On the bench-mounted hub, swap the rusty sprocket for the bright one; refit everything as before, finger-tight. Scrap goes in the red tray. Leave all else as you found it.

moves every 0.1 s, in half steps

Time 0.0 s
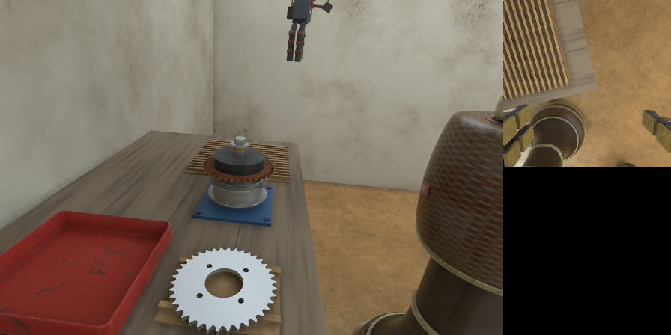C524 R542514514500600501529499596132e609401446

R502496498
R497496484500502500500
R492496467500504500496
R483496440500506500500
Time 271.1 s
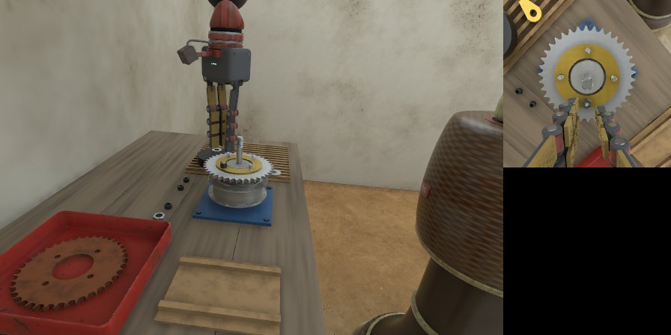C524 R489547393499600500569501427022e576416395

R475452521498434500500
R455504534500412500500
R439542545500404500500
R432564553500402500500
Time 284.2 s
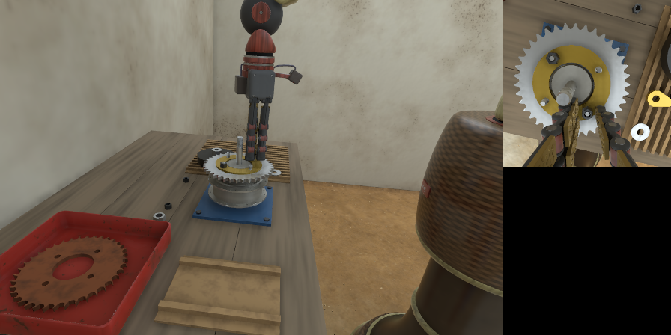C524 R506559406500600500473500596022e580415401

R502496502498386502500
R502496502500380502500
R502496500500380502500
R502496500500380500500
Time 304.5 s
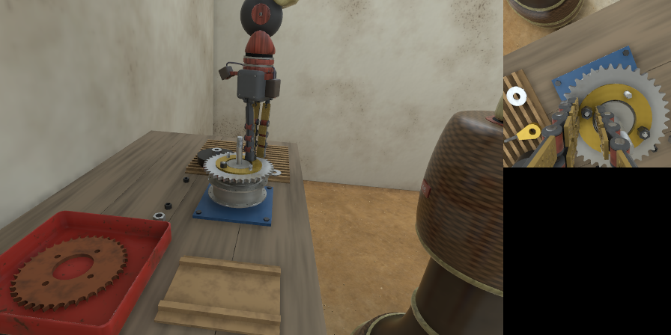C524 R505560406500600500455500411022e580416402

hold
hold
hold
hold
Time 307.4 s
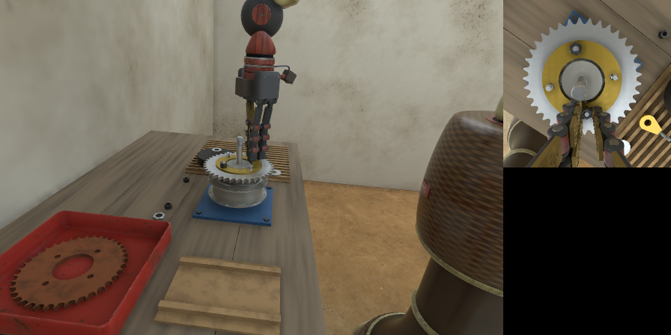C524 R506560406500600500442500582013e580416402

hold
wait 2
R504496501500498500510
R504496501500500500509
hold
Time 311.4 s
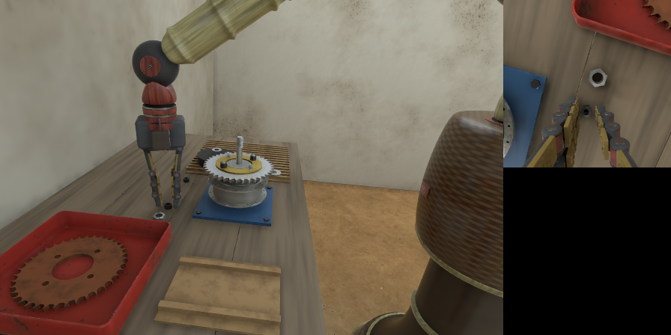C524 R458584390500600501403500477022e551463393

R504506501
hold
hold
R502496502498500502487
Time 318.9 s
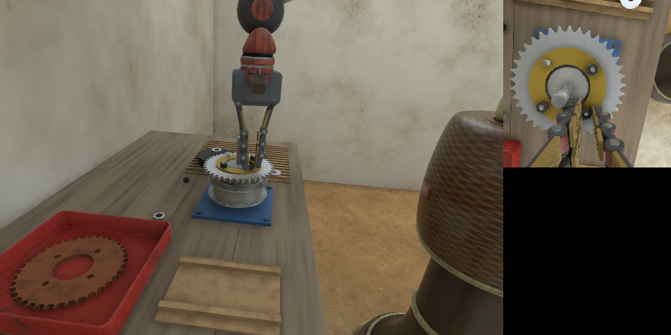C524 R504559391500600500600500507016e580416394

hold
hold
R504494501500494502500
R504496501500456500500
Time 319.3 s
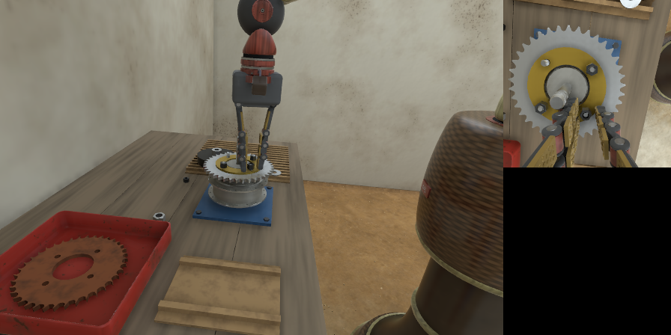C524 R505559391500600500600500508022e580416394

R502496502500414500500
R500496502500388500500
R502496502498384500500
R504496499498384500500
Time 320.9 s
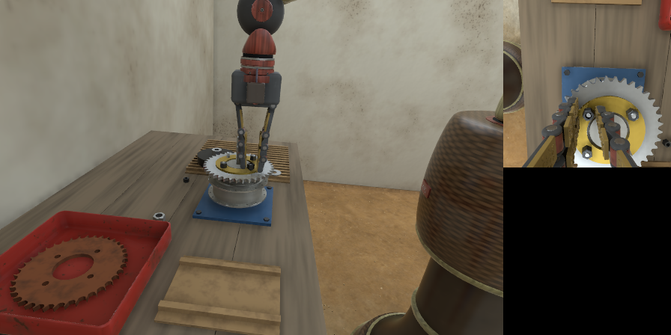C524 R505559391500600500400500493022e580416394

R500492502500390502487
R502494500500428500500
R502496500500470500500
hold
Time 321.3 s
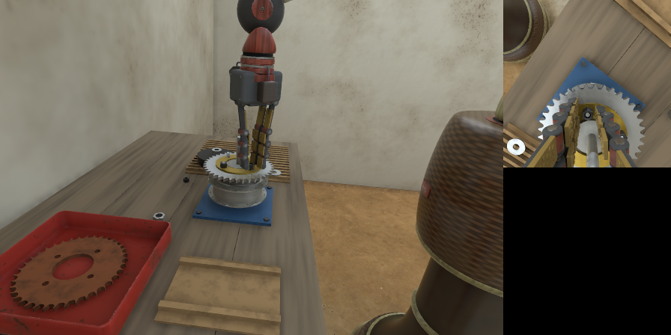C524 R504559391500600500417500444019e580416394

R502496502
hold
hold
R502496502500500500495
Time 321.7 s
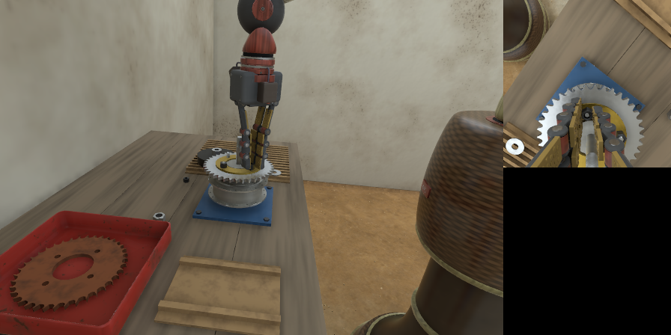C524 R504559391500600500417500444013e580416394

R502496502500508500500
R502496502500546500500
R502496502500588500500
R502496502500612500500
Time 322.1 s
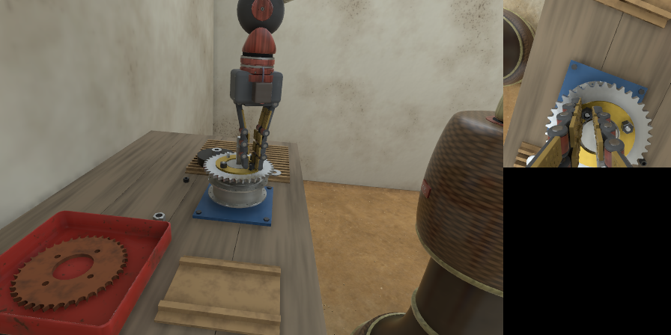C524 R504559391500600500402500481013e580416394

R504496501500616500500
R504496501500616500500
R504496501500616500500
R504496501500616500500
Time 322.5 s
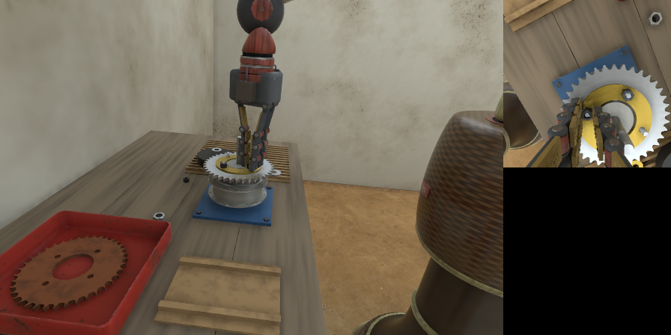C524 R504559391499600500418499558013e580416394

R504496501500618500500
R506496501500618500500
R506496501500616500500
R506496501500616498500
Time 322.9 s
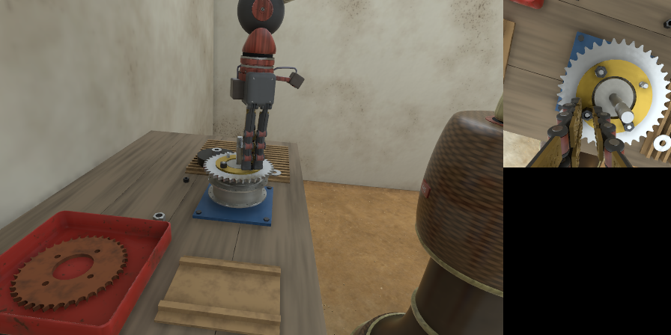C524 R504559391499600501486499599013e580416394

R506496501500616498500
R506496501500618500500
R506496499500616500500
R506496499500616500500
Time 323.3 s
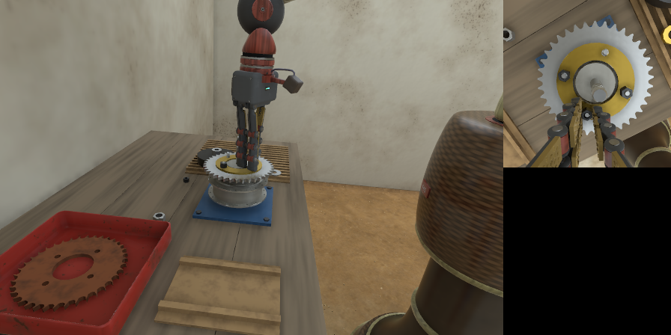C524 R504559392499600501562500578013e580416394

R506496499498616498500
R506496499498618500500
R506496499500610500510
R504496499500572500509
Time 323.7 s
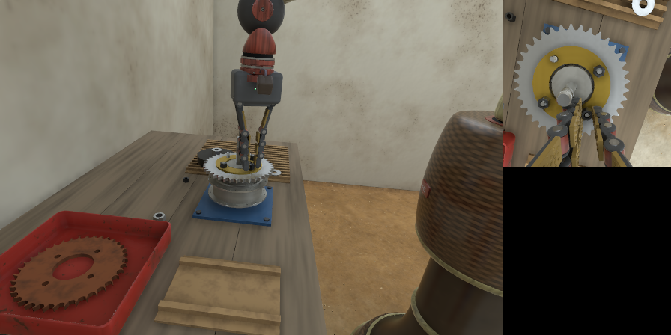C524 R504559392499600501599501512013e580416394

hold
hold
hold
R502496502500500500500
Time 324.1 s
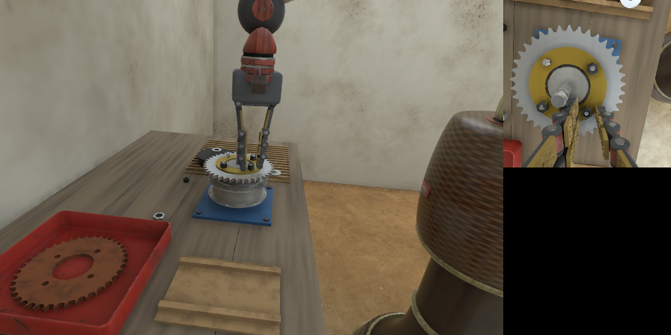C524 R504559391499600500600500507022e580416394

R502496502500494500500
R502496502500456500500
R502496502500416500500
R504498501500392500500
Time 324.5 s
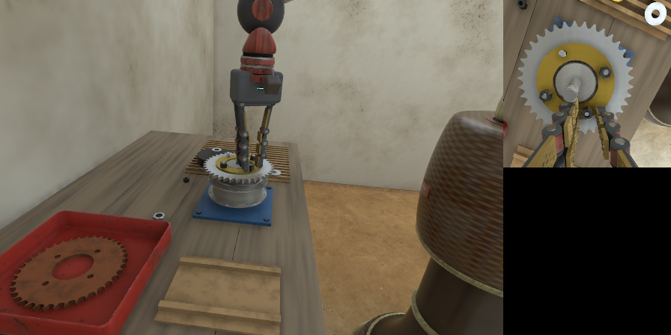C524 R504559391500600501590500543022e580416394

R504498499498388500500
R502496500498388500500
R502496502500388500500
R503496504500388500500
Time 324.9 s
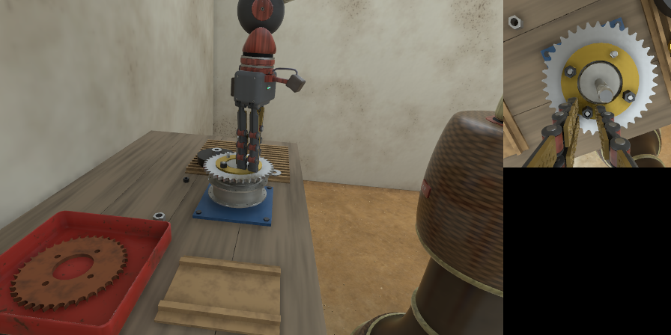C524 R504559391500600500533500594022e580416394

R504498501500386500500
R502496502500386500500
R502496502500388500500
R502496502500388500500
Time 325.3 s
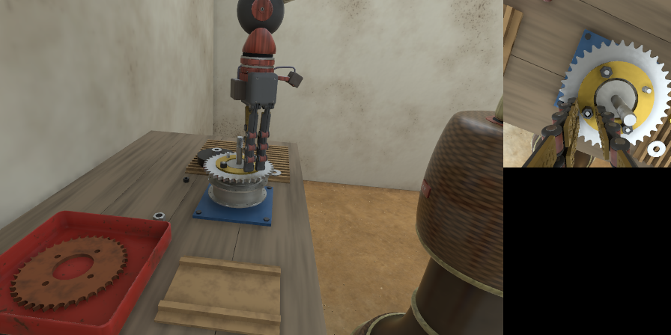C524 R504559391500600500457500590022e580416394

R502496502498388500500
R502496500498388500500
R502496502500388500500
R502496502500388502500
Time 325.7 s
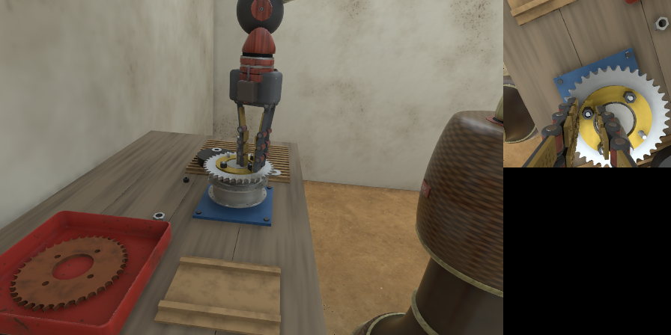C524 R504559391500600500406500533022e580416394

R502496502500394502486
R502496502500430500500
hold
hold
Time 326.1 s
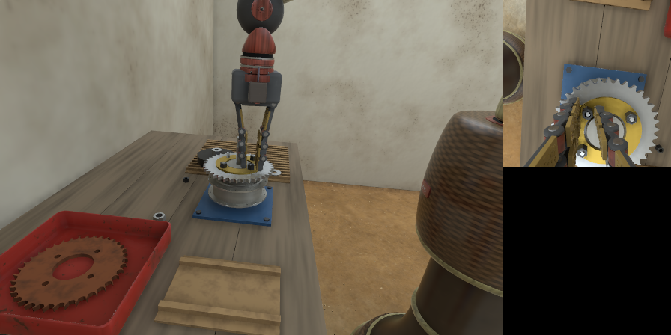C524 R504559391500600501400500493016e580416394

hold
hold
hold
hold
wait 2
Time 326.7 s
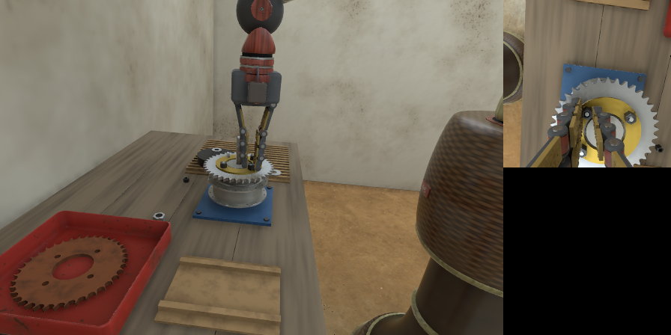C524 R504559391500600501400500494013e580416394

R504496501500542500500
R504496501500586500500
R504496501500612500500
R504496501500614500500
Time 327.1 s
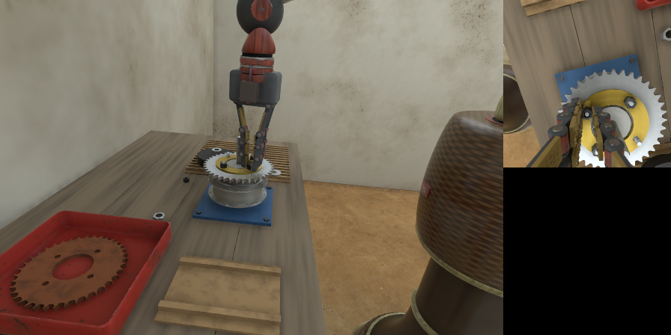C524 R504559391500600500408500540013e580416394

R504496501500614500500
R504496499500614500500
R504496499500614500500
R504496499500612500500
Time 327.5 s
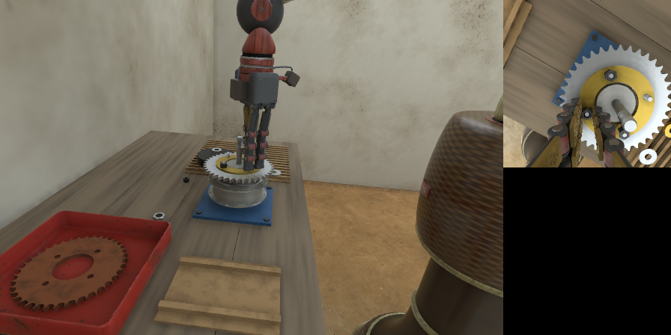C524 R504559391500600500463500593013e580416394

R504496499500612500500
R504496499500614500500
R504496499500614500500
R504496499500614500500
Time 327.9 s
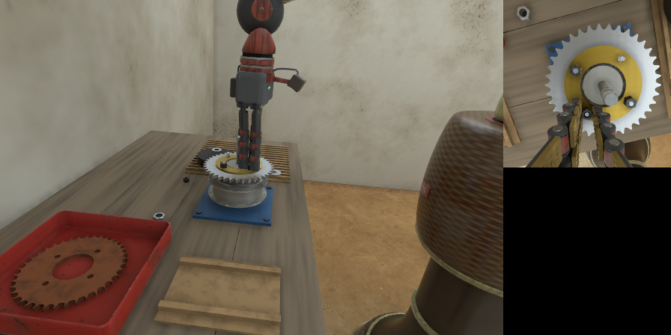C524 R504559391500600500540500592013e580416394

R504498499500614500500
R504498499500614500500
R504498499500612500500
R504498499500606500510
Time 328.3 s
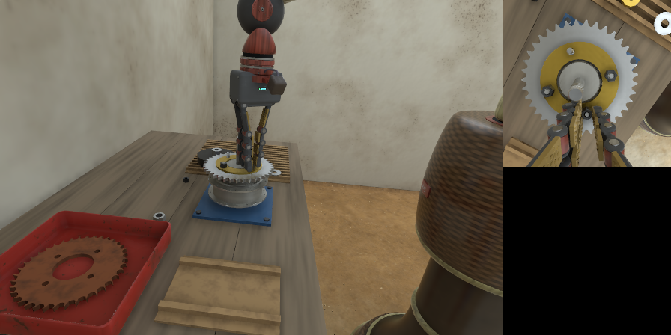C524 R504559391500600500593500537013e580416394

R504498499500570500509
R504496499500530500500
hold
hold
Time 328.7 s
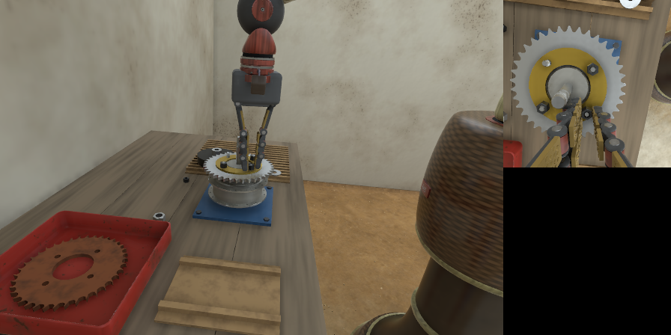C524 R504559391500600501600500506016e580416394

hold
R502496502500492500500
R503498504498454500500
R502498502498410500500
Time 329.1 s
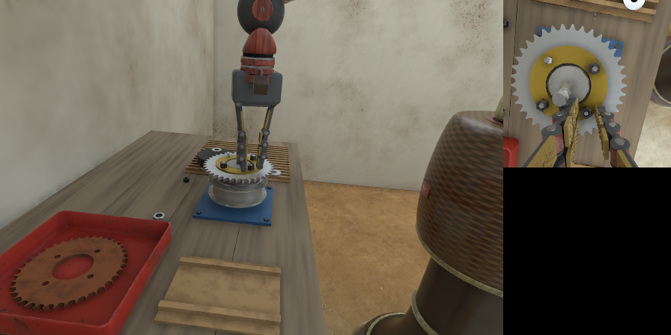C524 R504559391500600500598500518022e580416394

R502496502500386500500
R502496502500380500500
R502496502500380500500
R502496502500380500500
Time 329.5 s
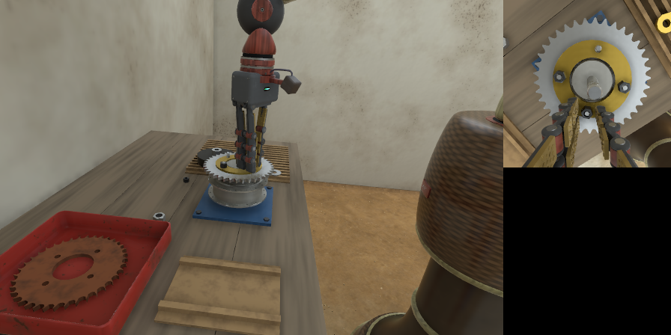C524 R504559391500600500555500584022e580416394

R502496502500380500500
R502496502498380500500
R502496502498380500500
R502496502500380500500
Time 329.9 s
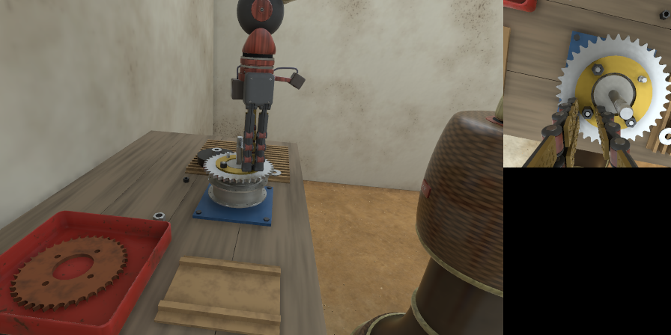C524 R504559391500600500474500597022e580416394

R502496502500380500500
R502498500500380500500
R502496502498380500500
R502496502498380500500
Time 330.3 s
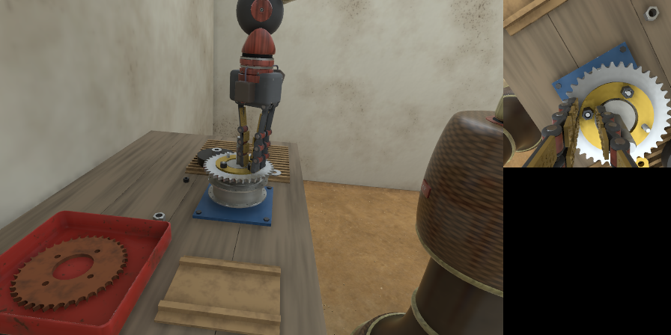C524 R504559391500600500411500545022e580417394

R502496502498380502500
R502498502500380502500
R504496501500380502500
R504496499500380500500
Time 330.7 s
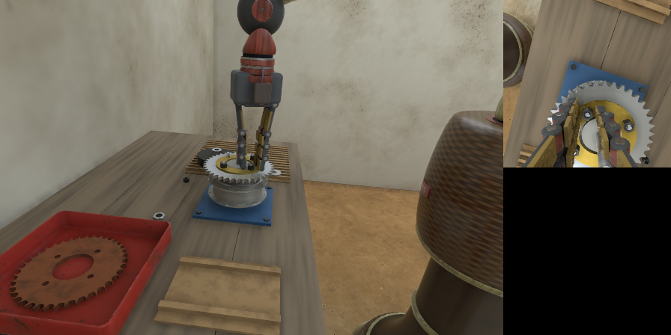C524 R504559391500600500407500464022e580416394

R502496502500380500500
R502496502500388500487
R502496502500426500500
hold
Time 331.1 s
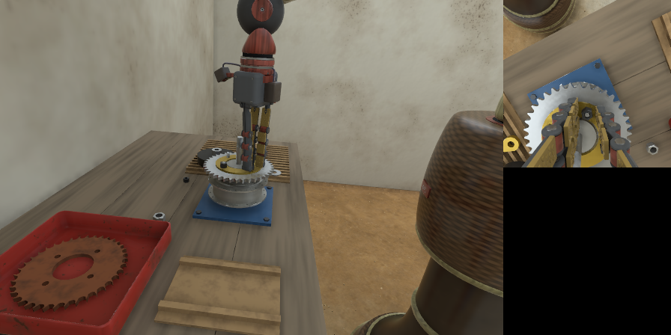C524 R504559391500600501454500411022e580416394

R502496502500494500500
R502496502
hold
hold
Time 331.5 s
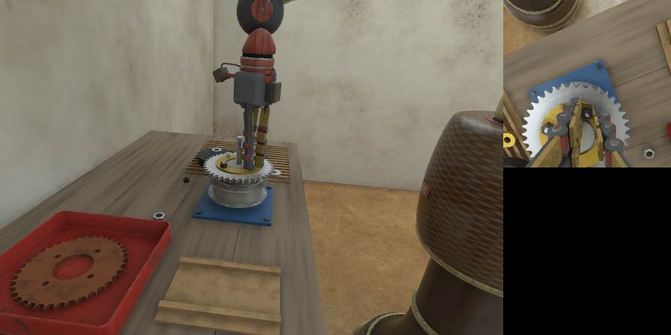C524 R504559391500600501456501410013e580416394

R502496502498500500495
R502496502498508500500
R502496502500548500500
R502496502502590500500
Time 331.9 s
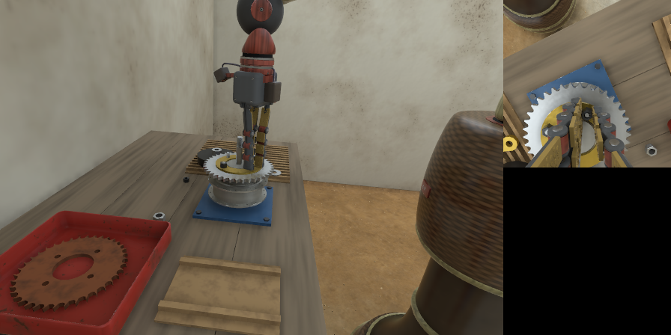C524 R504559391500600500446500416013e580416394

R502496502502614500500
R502496502500620500500
R504496501500620500500
R504496501500620500500
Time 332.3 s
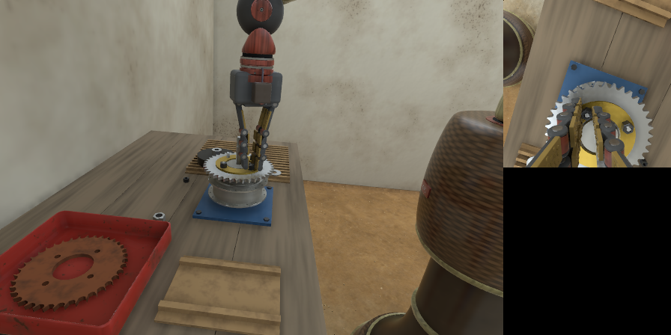C524 R504559391500600500402500482013e580416394

R504496501502620500500
R504496501502620500500
R504496501500620500500
R504496501500620500500
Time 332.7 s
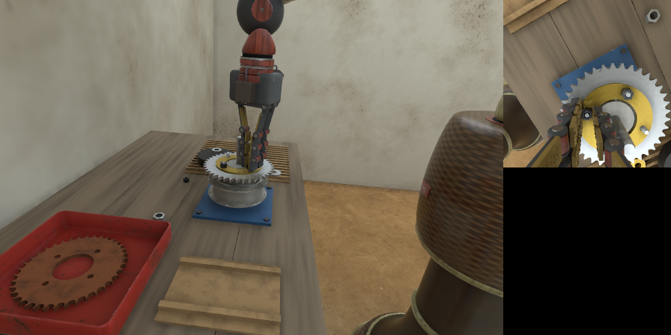C524 R504559391499600501420499561013e580416394

R504496501500620500500
R506496501500620500500
R506496501500620500500
R506496501500620500500
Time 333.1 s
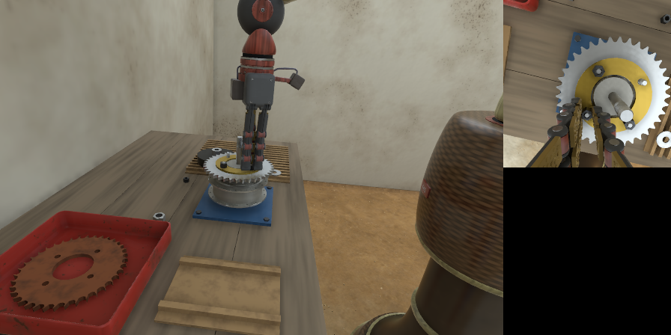C524 R504559391499600501492499600013e580416394

R506496501500620498500
R506496499498620498500
R506496499498620500500
R506496499500620500500
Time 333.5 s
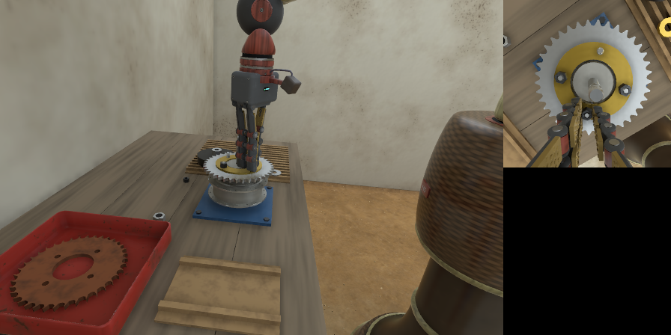C524 R504559392499600500568500573013e580416394

R506496499500620500500
R504498499500614500510
R504496499500574500509
R504496499498530500500
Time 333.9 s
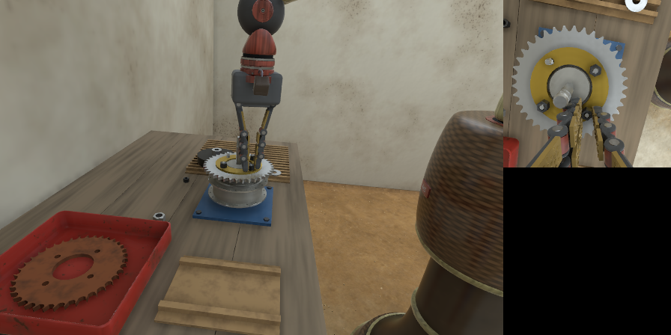C524 R504559392499600501600501509013e580416394

hold
hold
R502498502500500500500
hold
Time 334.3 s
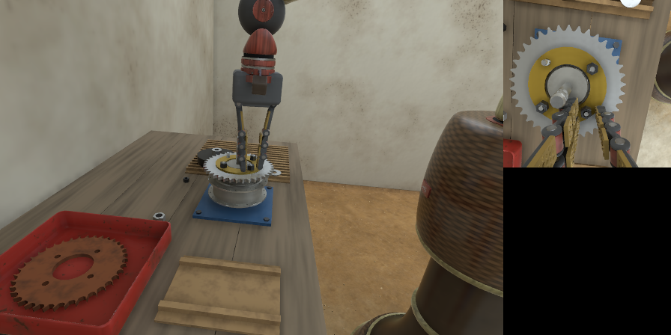C524 R504559391499600500600501507022e580416394

hold
hold
hold
R502496502500454500500
